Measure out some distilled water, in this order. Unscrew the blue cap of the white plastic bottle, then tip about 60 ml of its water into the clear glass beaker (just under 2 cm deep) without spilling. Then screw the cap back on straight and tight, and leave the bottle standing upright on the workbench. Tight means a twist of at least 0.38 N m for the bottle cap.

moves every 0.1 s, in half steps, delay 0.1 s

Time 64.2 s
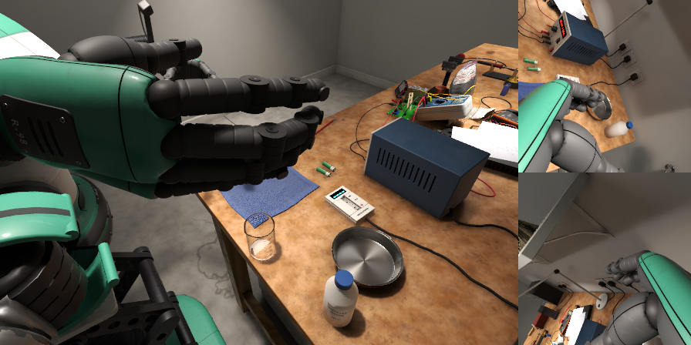C541 R491516297566514574573512433096t515488623i521606624m504606625r487607622l472604602e435563216 L456557393531518406410473465096t515512623i521394624m504394625r487393622l472396602e369612438

hold
R502498508498498500500t500505501i500495501m500495500r500495500l500497502
R507496521496494499500
R512492545491484496500t500504501i500496501m500495500r500495500l500497502
R519490570487474495500t500506501i500497500m500499500r500498500
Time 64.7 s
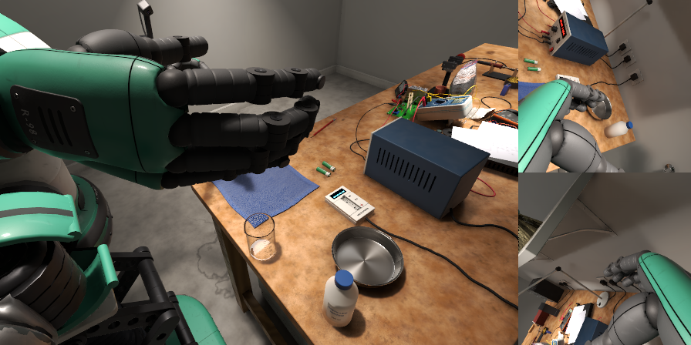C541 R492516300564515576575510435094t515493624i521601625m504602625r488602622l472602604e437562216 L455557393531518406410473465096t515512623i521394624m504394625r487393622l472396602e369612438

R521490590485468495500t500501500i500499500m500499500
R523496599485464495500
R520500602489462494500e571482534
R518506601491462496500e533472521
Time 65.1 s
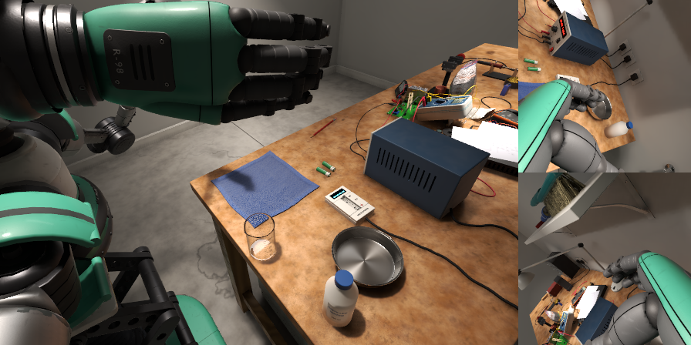C541 R495515318546522586588501453091t515494624i521599625m504601625r488601622l472601604e452558222 L456557394531518406410473465096t515512623i521394624m504394625r487393622l472396602e369612438

R512510596493462497500
R508514594496460499500
R509520590502458500500
R511526588504460499500
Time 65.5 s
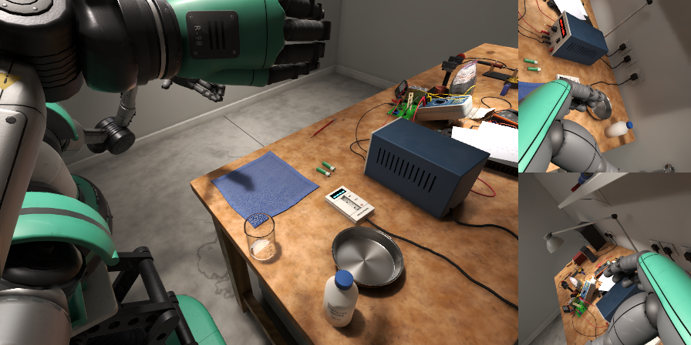C541 R497517338522525594597499478091t515494624i521600625m504601625r488601622l472601604e456551225 L455557393531518406410473465096t515512623i521394624m504394625r487393622l472396602e369612438

R513534581509460502500
R516540574513462503500
R522548563522466506500
R531558551526470507500
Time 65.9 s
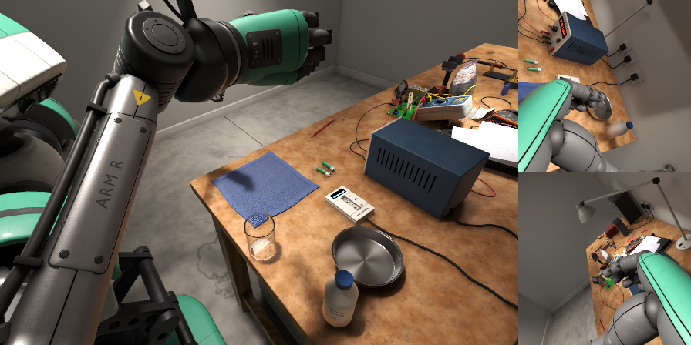C541 R499524354495519598600501505091t515494624i521600625m504601625r488601622l472601604e461549229 L456557394531518406410473465096t515512623i521394624m504394625r487393622l472396602e369612438

R538568533526478509500
R540572514526488509500e552642522 Le500498500
R539572502524494507500
R542576485522500508500
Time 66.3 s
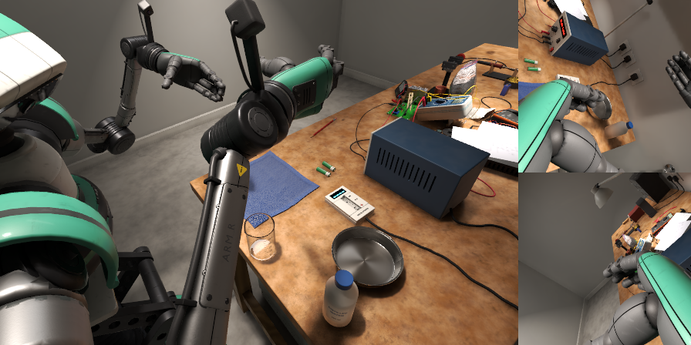C541 R506536359482501598598504518091t515494624i521600625m504601625r488601622l472601604e470565232 L456557394531518406410473465096t515512623i521394624m504394625r487393622l472396602e369612438

R544584468518504506500
R540588446516510507500
R530584430513512505500
R519578416511514504500e394582482
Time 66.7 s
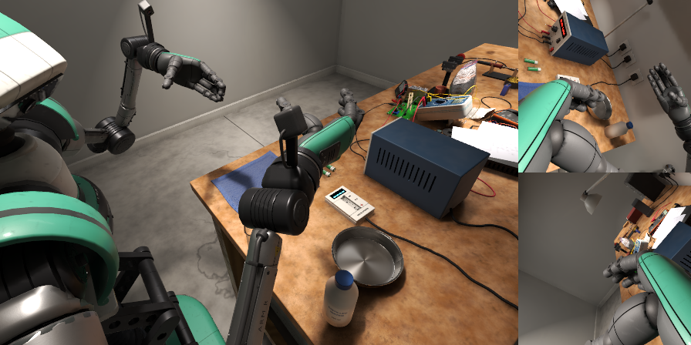C541 R515552352486488598599506515091t515494624i521600625m504601625r488601622l472601604e466599236 L456557394531518406410473465096t515512623i521394624m504394625r487393622l472396602e369611439

R509572410509516504500e384558476
R502566405507518503500e380542477
R496564405505518503500
R494562405502518502500
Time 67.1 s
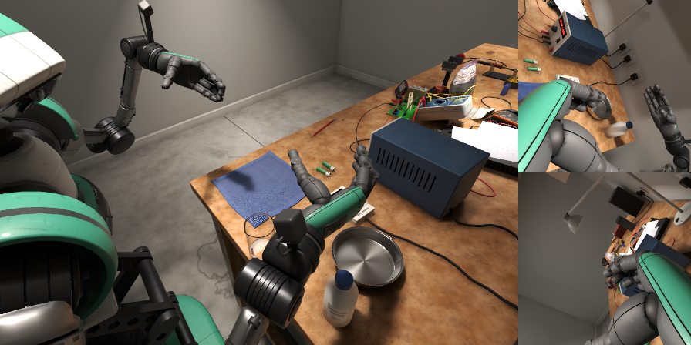C541 R517567333498483598600508503091t515494624i521600625m504601625r488601622l472601604e444612232 L456557393531518406410473466096t515512623i521394624m504394625r487393622l472396602e369611438

R490562408500518502500
R489564410498520502500
R487566413496520501500
R488572417494522499500
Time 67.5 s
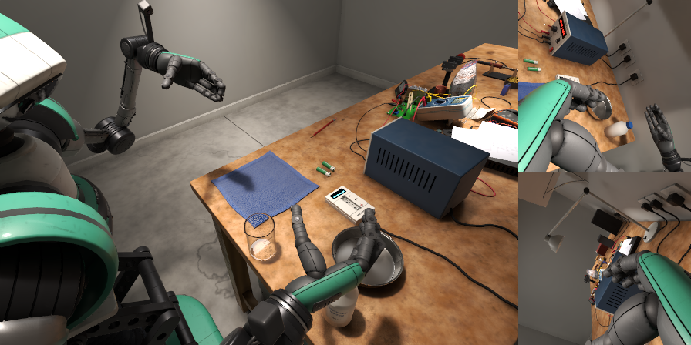C541 R516580314513483598599509489091t515494624i521600625m504601625r488601622l472601604e419615231 L456557393531518406410473466096t515512623i521394624m504394625r487393622l472396602e369612438

R489578422492522500500
R491586430488522501500
R495592440485522499500
R498600453481522498500e447506538
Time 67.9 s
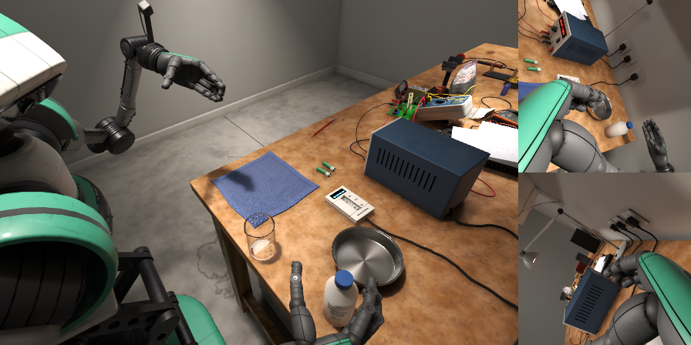C541 R515597298528490595596508473091t515494624i521600625m504601625r488601622l472601604e399620241 L456557394531518406410473465096t515512623i521394624m504394625r487393622l472396602e369612438

R503604465481522498500e461500529
R504600479480518500500e475498516
R506590490482516500500e487504515
R506570501485510499500e496506511
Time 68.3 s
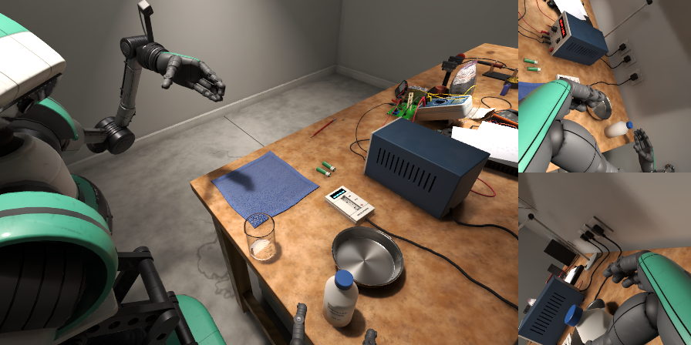C541 R516617292541502591591503459091t515494624i521600625m504601625r488601622l472601604e391622248 L456557393531518406410473465096t515512623i521394624m504394625r487393622l472396602e369611438

R507546503490506500500e499508513
R503524503e500506508
R500510500498502500500e500502502
R500502500e500498498
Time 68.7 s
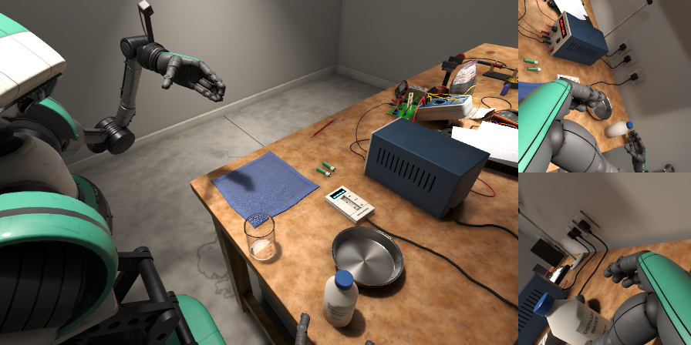C541 R517626292545507589589500455091t515494624i521600625m504601625r488601622l472601604e390624251 L456557394531518406410473465096t515512623i521394624m504394625r487393622l472396602e369611438

Re500498498
hold
R501500504t500505500i500496500m500496500r500496500l500497501
R504500518i500495500m500495500r500495500l500497502e511490477
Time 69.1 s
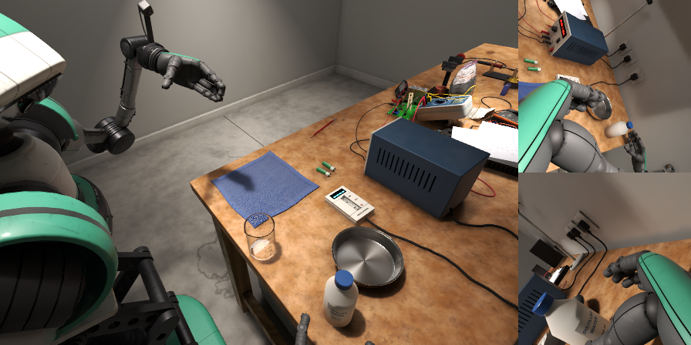C541 R517626292545507589589500454091t515494624i521599625m504600625r488600622l472600604e390623250 L456557393531518406410473465096t515512623i521394624m504394625r487393622l472396602e369611438

R510502535t500502500i500499500m500499500l500497501e526478451
R518504553t500513501i500493501m500496500l500498501e562454409
R524504564t500501500i500499500m500498500e602436386
R528506572t500498500e626438399
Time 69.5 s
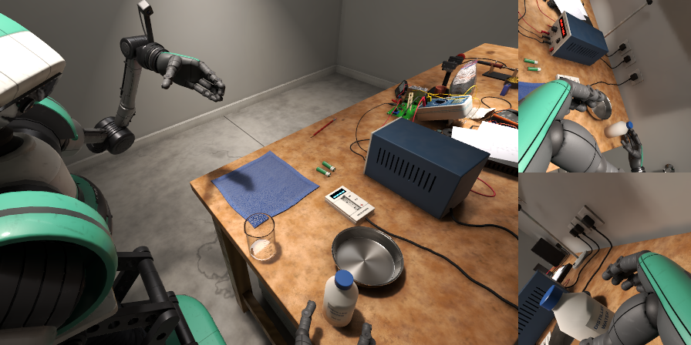C541 R520627300545507589589500455075t515504625i521593626m504595625r488596622l472596606e396619241 L455557394531518406410473465096t515512623i521394624m504394625r487393622l472396602e369611438

R529504569
R530502563
R525502552
R516500537498500500500
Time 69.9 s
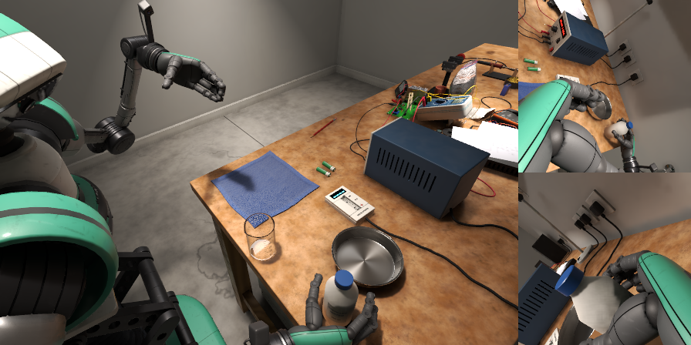C541 R526628314545506589589500455081t515499625i521594625m504595625r488596622l472596606e419611228 L456557393531518406410473465096t515512623i521394624m504394625r487393622l472396602e369611438

R511500520
hold
hold
hold
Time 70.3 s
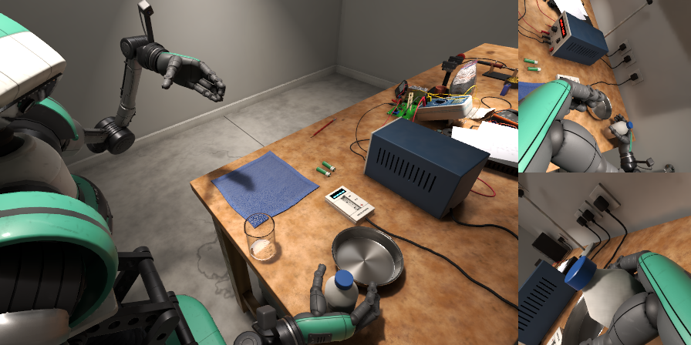C541 R528628317545507589589500454081t515499625i521595625m504595625r488596622l472596606e426611228 L456557393531518406410473465096t515512623i521394624m504394625r487393622l472396602e369611438

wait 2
Ri500499500m500499500r500499500l501495502
Rt500504500i500495500m500495500r500495500l501487503
Rl500489502
Ri500495500m500495500r500495500l500493501
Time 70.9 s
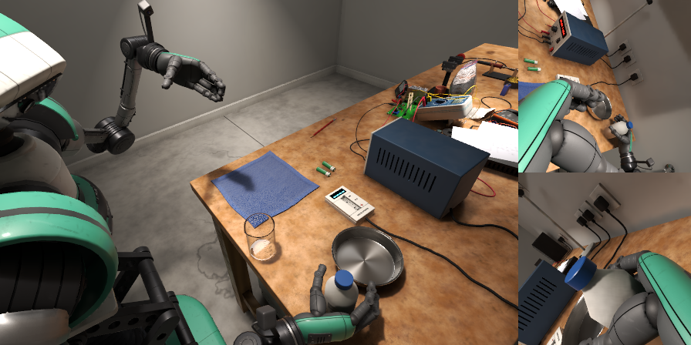C541 R528628317545507589589500455076t515501625i521591625m504592625r488593622l473587609e426611228 L456557393531518406410473465096t515512623i521394624m504394625r487393622l472396602e369611438

Rt500503500i500495500m500495500r500495500l500495500
Rt500503500i500495500m500495500r500495500l500495500
Rt500503500i500495500m500495500r500495500
Rt500503500i500495500m500495500r500495500l500496500
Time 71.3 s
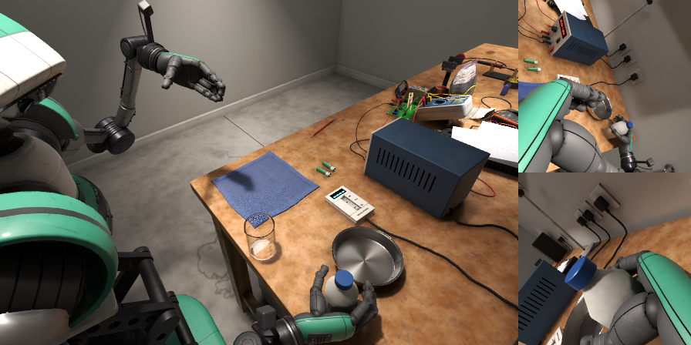C541 R528628317545507589589500455066t515505625i521585625m504586625r488586622l473579609e426611228 L456557393531518406410473465096t515512623i521394624m504394625r487393622l472396602e369611438

Rt500504500i500495500m500495500r500495500l500495500
Ri500495500m500495500r500495500l500495500
Rt500504500i500495500m500495500r500495500l500495500
Rt500504500i500495500m500495500r500495500l500495500
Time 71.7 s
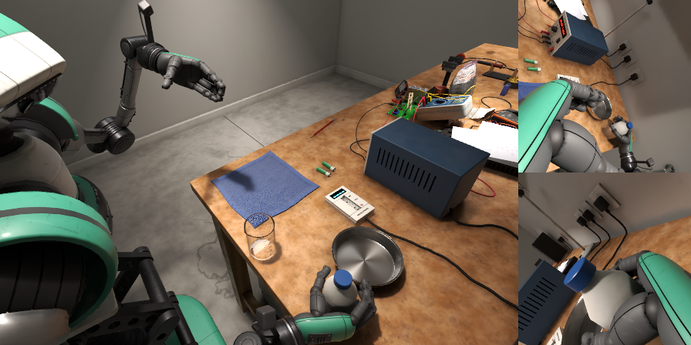C541 R528628317545507589589500455055t515509625i521579625m504579625r488580622l472574609e426611228 L456557393531518406410473465096t515512623i521394624m504394625r487393622l472396602e369611438

Rt500504500i500495500m500495500r500495500l500495500
Rt500505500i500495500m500495500r500495500l500499500
Rt500499500i500495500m500495500r500495500l500501500
Ri500495500m500495500r500495500
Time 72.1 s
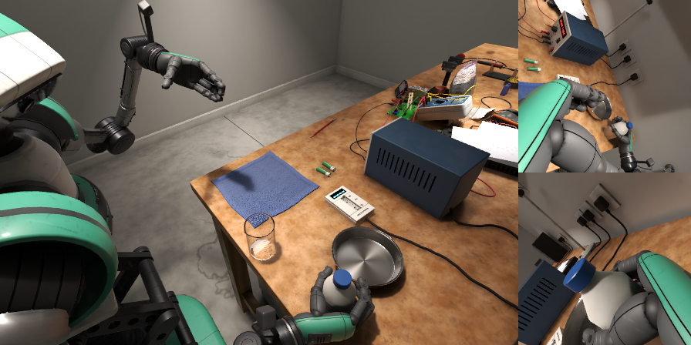C541 R528628318545507589589500455045t515513625i521572625m504573625r488574622l472570609e426611228 L456557394531518406410473465096t515512623i521394624m504394625r487393622l472396602e369611438

Ri500495500m500495500r500495500
Ri500495500m500495500r500495500
Ri500494500m500495500r500495500
Ri500494500m500495500r500495500
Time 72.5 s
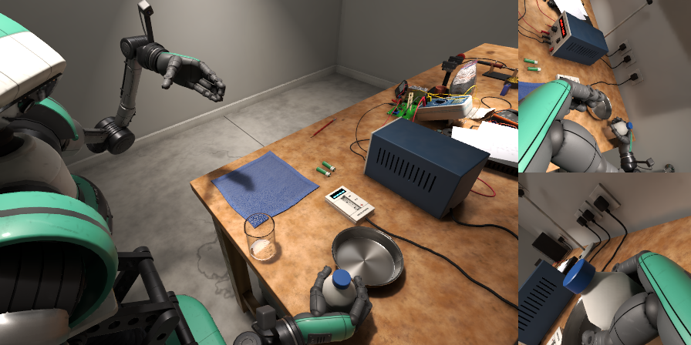C541 R528628317545507589589500455041t515510625i521566626m504566625r488567622l472571609e426611228 L456557394531518406410473465096t515512623i521394624m504394625r487393622l472396602e369611438

Ri500494500m500495500r500495500
Ri500494500m500495500r500495500
Ri500499500m500495500r500495500
Rm500495500r500495500
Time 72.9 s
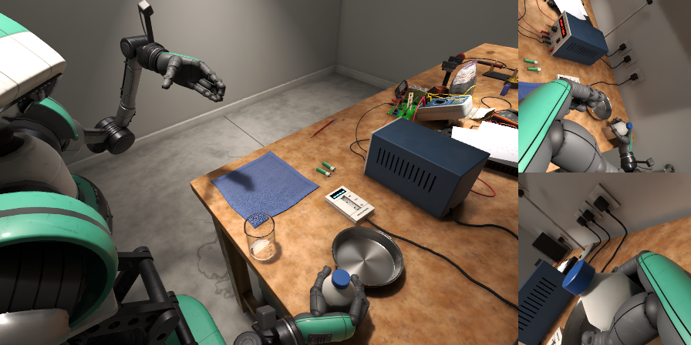C541 R528628317545507589589500455036t515509625i521560626m504560625r488561622l472571609e426611228 L456557393531518406410473465096t515512623i521394624m504394625r487393622l472396602e369611438

Rm500495500r500495500
Rm500495500r500495500
Rm500495500r500495500
Rt500517498i500492497m500498498r500498499l500499500
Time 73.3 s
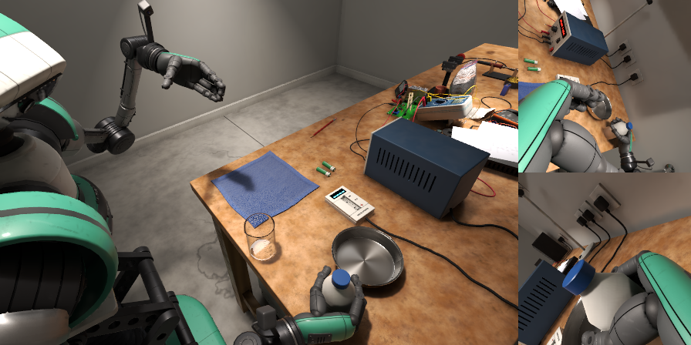C541 R528628317545507589589500455033t515509625i521561626m504554626r488555622l472571609e426611228 L456557394531518406410473465096t515512623i521394624m504394625r487393622l472396602e369611438

Rt502535493i499484494m500495496r500496498
Rt504547485i499478490m500492494r501493497l500498500
Ri499478490r501492496l500497500
Rt502535488r501491496
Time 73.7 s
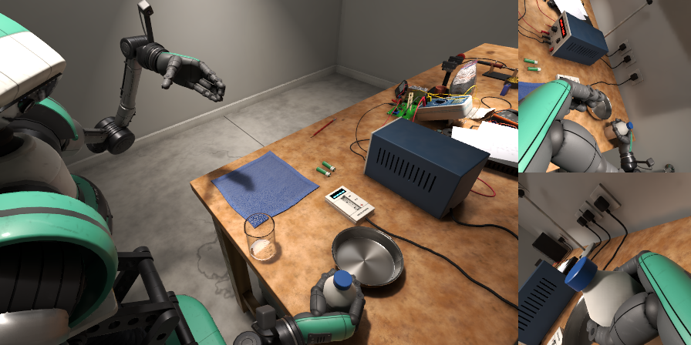C541 R528627318545507589589500455012t516525622i519556623m504548621r487554621l472570609e426611228 L455557394531518406410473465096t515512623i521394624m504394625r487393622l472396602e369611438

Rt502531490i501482493m501497499l501497500
R500500500t502532489
hold
hold
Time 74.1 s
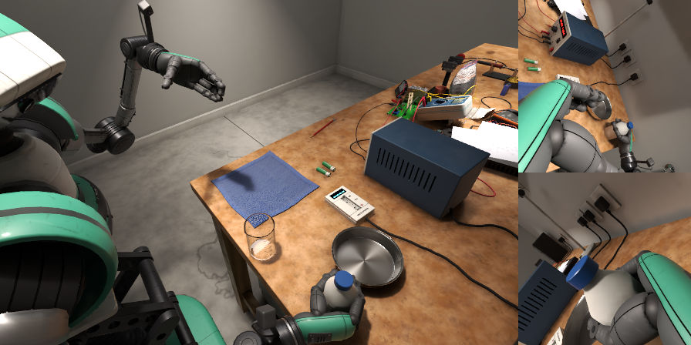C541 R528627318545507589589499455012t516525622i518556623m505547621r487553620l472568609e427611228 L456557394531518406410473465096t515512623i521394624m504394625r487393622l472396602e369611438

R498490502 L511500496504506501500t500497501i500503501m500504500r500504500l500503502
R499476504 L527504490511516502500t500491501i500509501m500509500r500510500l500507504
R497454515502492500500t501532489m500496498l500498500 L551508481521530502500t500488501i500511501m500512500r500512500l500509504
R494440528502482500500 L570514473531542501500t500488500i500512500m500512500r500512500l501509504
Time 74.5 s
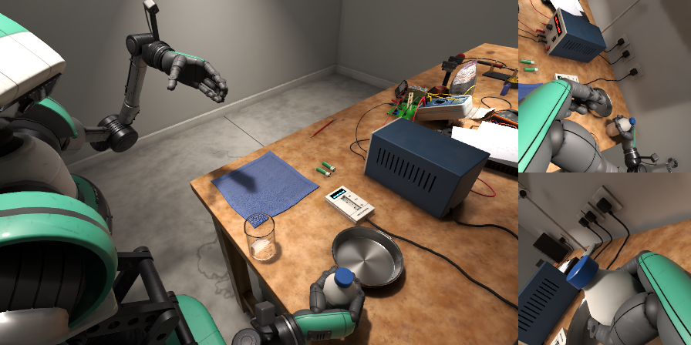C541 R528625318545507589589500455012t516525622i518556623m505547621r487552620l472568609e428610227 L459558392524522405408473471089t515505625i521402626m504401625r487401622l472401605e372610439

R488438550500468500500 L581516468537550500500t500489500i500511500m500512500r500512500l501508503
R482444567500456500500l501497499 L583520466538552498500t500495500i500502500m500502500r500506500
R477458583500452500500 L579522467538552494500t501479499i500510500m500506500r500505500l500505501
R473468592500452500500 L574524466539554490500t500497500i500503500m500504500r500502500
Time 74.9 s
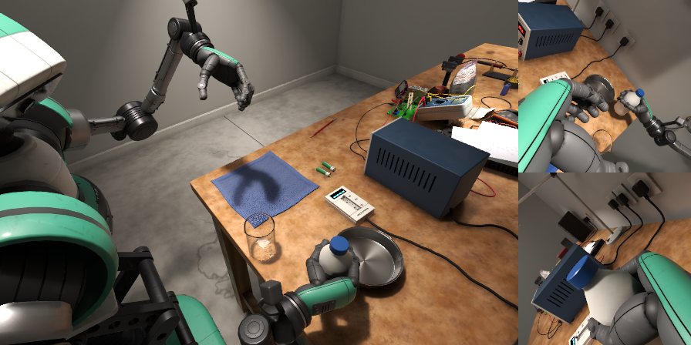C541 R524613329523507597597500477012t516525621i518556623m504547621r487552620l472566609e436601223 L473562386491545411403478498067t515493624i521412626m504411625r488413622l473410609e393599437

R470482599500454500500 L569526469538554486500t500486499i500508500m500506500
R468492599500454500500t500532490m500497499l500499500 L565528468535554484500t499507500i500499500m500501500e577428457
R468504599500456500500 L559532469533552481500e558420465
R468512599500456500500 L555532472532552477500e546414468
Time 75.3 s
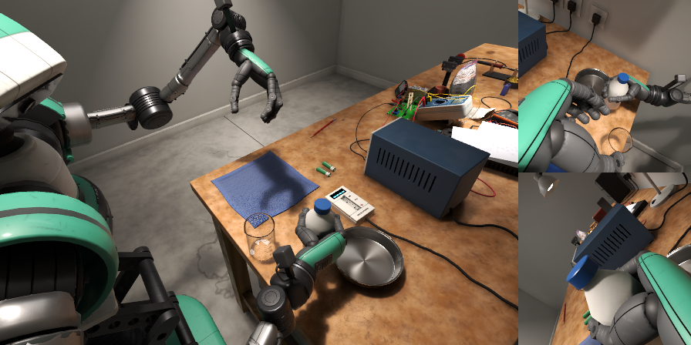C541 R516610349491506599600500509012t516525622i518556623m504547621r487552620l472566609e450600227 L486568380466567434406483531053t515485624i521418626m504416625r488415622l473413609e411586429

R468520597500456500500 L550532475531552473500e542422458
R466530591498456500500 L546536478529552471500e545442445
R469536582498458500500 L540538477526552470500
R470542570500462500500 L536542478524554468500e534470441
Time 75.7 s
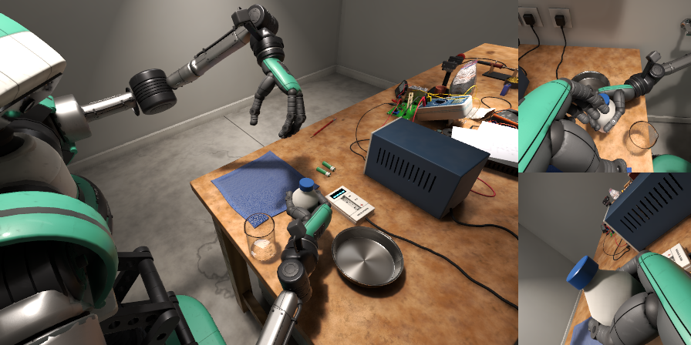C541 R509615368462506592592500538012t515524622i518556623m504547622r487552620l471566609e461610240 L496576376461584463421489560060t515491624i521416626m504416625r488415622l473413609e420570420

R473542555500474500500 L530544479521554467500e525470454
R474542540 L525544482519554465500e514470468
R479538527 L519548486514554462500e509478484
R485534516 L518548488512554461500e503488493
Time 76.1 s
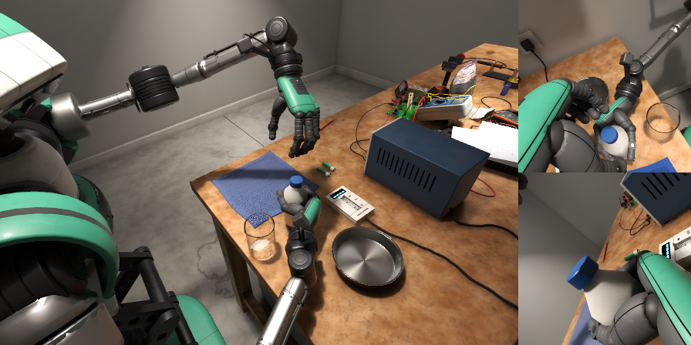C541 R504623377449506586586500551012t515525622i518556623m504547622r487552620l471566609e463619252 L502586373472595489446494584060t515491624i521416626m504416625r488415622l473413609e426564410

R491524508t500532490m501497498r502493497l501498500 L512552491508554461500e497494505
R495518503 L509554492505550464500e495500513
L505556497503536475500e497506513
R498506500 L506558499501522485500e494512510
